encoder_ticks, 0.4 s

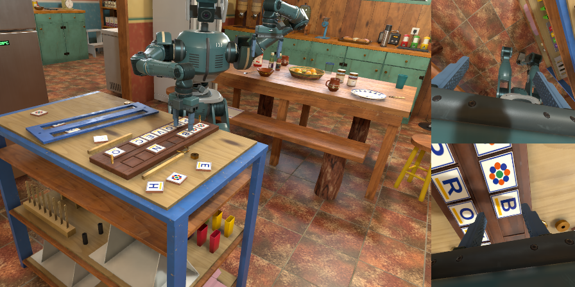R joints 87 21 -79 55 -98 97 79, 607 -170 77, 0 0 -100, 71 71 0, 60. L joints 153 49 -119 107 -47 100 -128, 349 228 310, 0 0 -100, 0 -100 0, 110. Torso joints 337. Base. Camera 1742 -310 557, -88 21 -43, 20 98 7
3041,2282,1152,2674,933,3149,2943,60,3790,2602,696,3270,1514,3187,593,110,337,0,0,2048

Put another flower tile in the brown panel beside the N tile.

3042,2469,1173,2868,958,3184,2928,66,3790,2602,696,3270,1514,3188,593,110,337,0,0,2048
